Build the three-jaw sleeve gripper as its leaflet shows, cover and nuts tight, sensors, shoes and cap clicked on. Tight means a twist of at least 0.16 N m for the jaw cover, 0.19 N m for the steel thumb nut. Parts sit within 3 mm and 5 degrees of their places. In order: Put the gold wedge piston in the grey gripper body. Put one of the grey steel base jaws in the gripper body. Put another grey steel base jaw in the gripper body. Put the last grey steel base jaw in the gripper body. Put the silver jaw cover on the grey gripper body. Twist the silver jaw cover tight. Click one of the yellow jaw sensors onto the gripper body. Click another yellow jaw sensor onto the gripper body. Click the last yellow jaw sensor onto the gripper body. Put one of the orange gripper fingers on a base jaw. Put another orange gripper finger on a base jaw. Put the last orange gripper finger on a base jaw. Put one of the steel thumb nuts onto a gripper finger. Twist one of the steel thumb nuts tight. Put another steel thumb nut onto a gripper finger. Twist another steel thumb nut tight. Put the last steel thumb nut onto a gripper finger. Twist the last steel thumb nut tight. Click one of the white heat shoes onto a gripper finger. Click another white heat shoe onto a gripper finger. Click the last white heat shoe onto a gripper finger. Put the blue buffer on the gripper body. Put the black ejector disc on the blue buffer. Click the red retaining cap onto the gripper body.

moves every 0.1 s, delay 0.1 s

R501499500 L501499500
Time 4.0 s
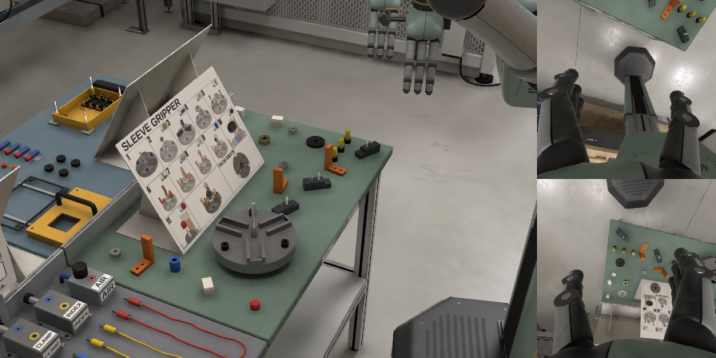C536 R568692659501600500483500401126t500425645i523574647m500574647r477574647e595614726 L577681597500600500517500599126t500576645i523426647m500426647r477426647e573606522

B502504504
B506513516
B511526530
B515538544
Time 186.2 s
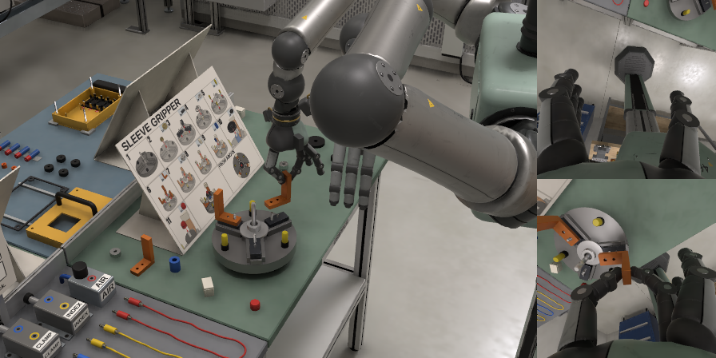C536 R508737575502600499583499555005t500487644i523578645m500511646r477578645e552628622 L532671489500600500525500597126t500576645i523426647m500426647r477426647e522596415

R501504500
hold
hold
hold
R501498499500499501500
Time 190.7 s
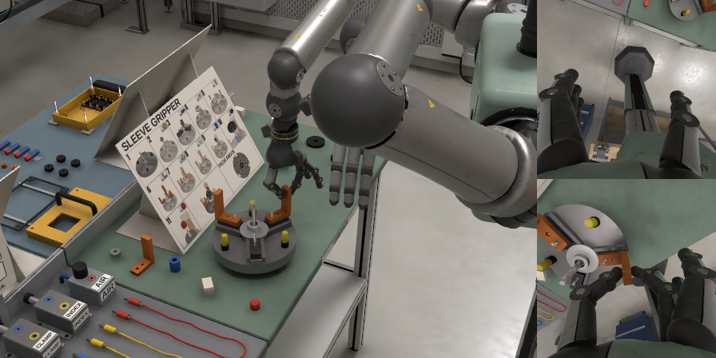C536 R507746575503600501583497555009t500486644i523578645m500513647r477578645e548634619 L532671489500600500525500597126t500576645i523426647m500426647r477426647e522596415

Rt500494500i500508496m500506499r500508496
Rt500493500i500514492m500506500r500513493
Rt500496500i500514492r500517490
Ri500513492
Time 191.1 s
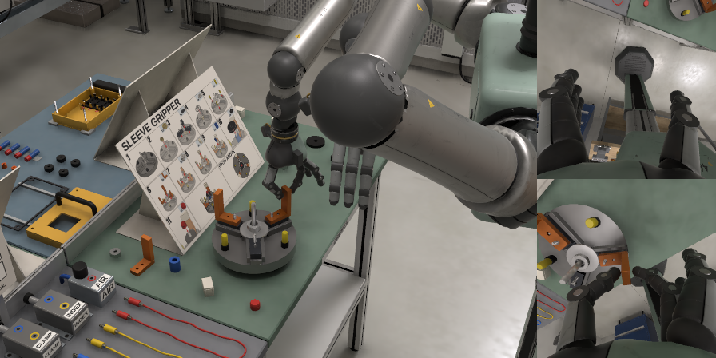C536 R507746575503600501583497556019t500481644i523585641m500517646r477585641e548634619 L532671489500600500525500597126t500576645i523426647m500426647r477426647e522596415

R501498500i500510493r500509493
R501488499i500509493r500507494
R503476501
R514476516499500501500r500503498
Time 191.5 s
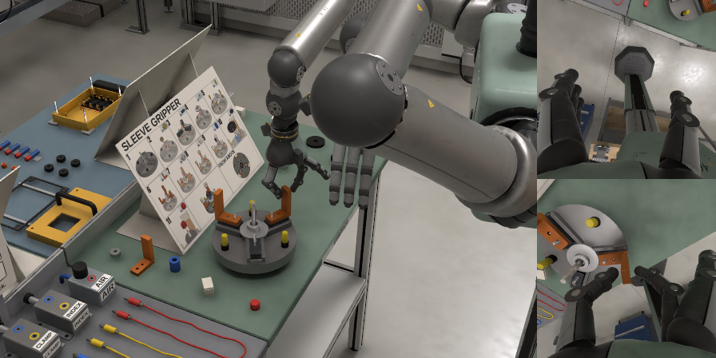C536 R507744575503600501583497556022t500479644i523599632m500519646r477598632e548633619 L532671489500600500525500597126t500576645i523426647m500426647r477426647e522596415

R528483535e536489532
R537490547499500501500r500501499e547493538
R538493548498500501500e554507540
R533495542e550513534
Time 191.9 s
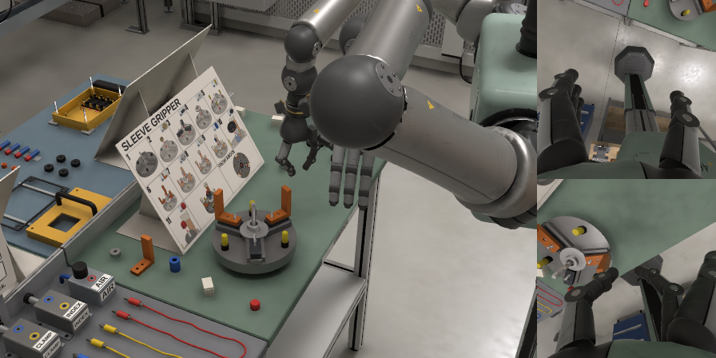C536 R517736587502600500583499556022t500479644i523602630m500519646r477602630e563628631 L532671489500600501525499597126t500576645i523426647m500426647r477426647e522596415

R525497532e538508522
R513498517500500500500e519503509
R504499504
hold
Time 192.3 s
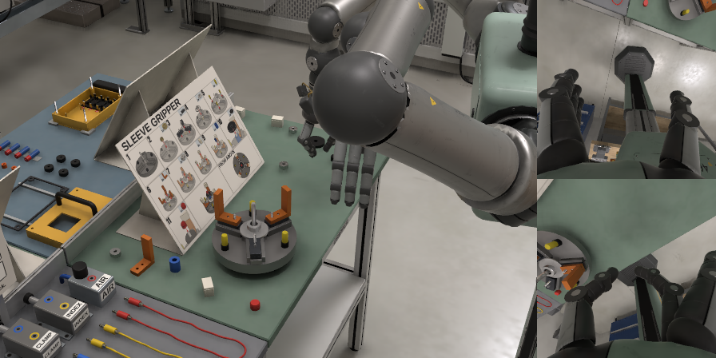C536 R528735602500600498583501556022t500479644i523602630m500519646r477602629e580632642 L533671490500600500525500597126t500576645i523426647m500426647r477426647e522596415

hold
hold
hold
B501500503
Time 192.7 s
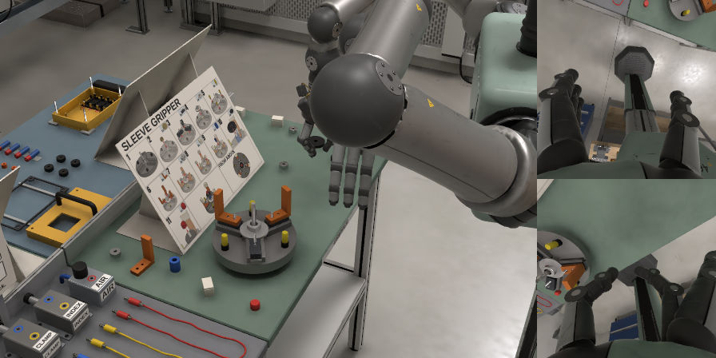C536 R527735602501600498583501556022t500479644i523602630m500519646r477602629e580632642 L532671489500600500525500597126t500576645i523426647m500426647r477426647e522596415

B503501511
B506502524
B509504538
R499499497 B513505550
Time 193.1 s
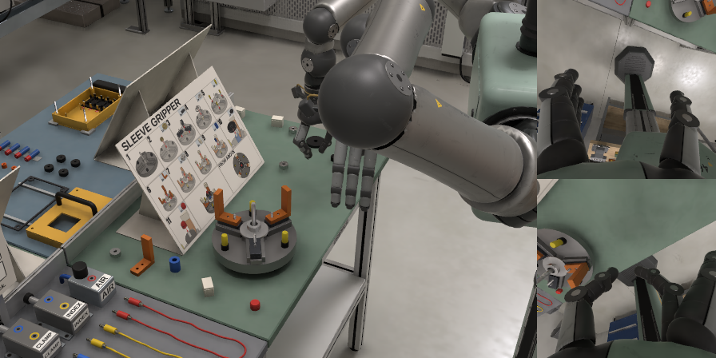C536 R525735600500600498581501558022t500479644i523602630m500519646r477602629e574632641 L532670488500600500523500597126t500576645i523426647m500426647r477426647e523596412

B515506560
B517507568
B518507571
B519508574
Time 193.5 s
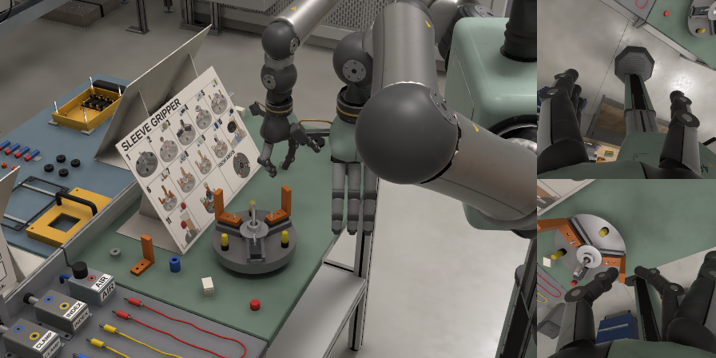C536 R500735580501600498569501572022t500479644i523602630m500519646r477602629e544632630 L528671471500600500504500600126t500576645i523426647m500426647r477426647e534596396

B518508572
B517507571
B515506565
B514506556
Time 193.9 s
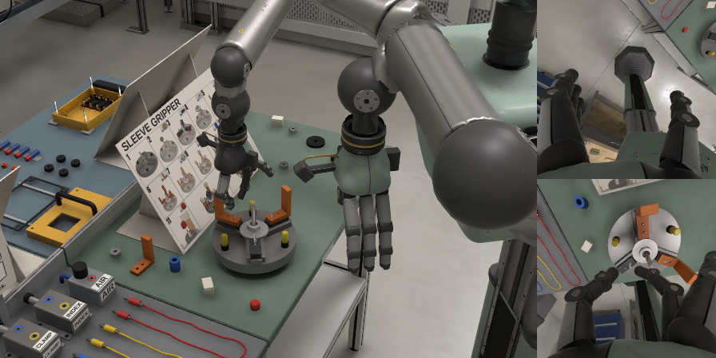C536 R477735551502600499552500586022t500479644i523602630m500519646r477602629e509632610 L529671451500600500482500598126t500576645i523426647m500426647r477426647e551596379

B512505546
B508503533
B505502520
hold
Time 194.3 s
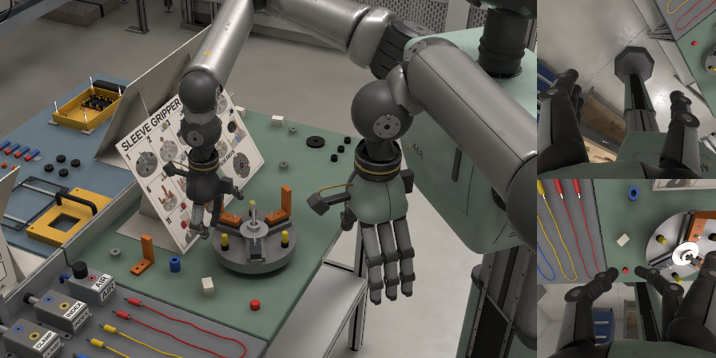C536 R466735529502600499539500592022t500479644i523602630m500519646r477602629e489632592 L532671437500600501468499595126t500576645i523426647m500426647r477426647e563596370

hold
R497494504499509499500 B500500500
R493489505499520498500
R488490506498529497500
